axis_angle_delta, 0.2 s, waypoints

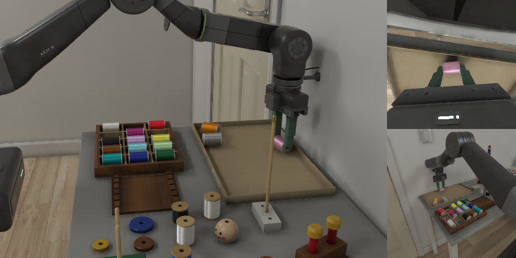R 789 -40 38, 0 0 -100, 18 -98 0, 42. Base. Camera 357 -985 471, 20 90 -38, 98 -22 1

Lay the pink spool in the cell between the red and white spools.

position: 0.0 0.0 3.0; rotation: 0.05 0.06 1.00 0.9; gripper: 3.9
base: -0.1 0.0 0.0
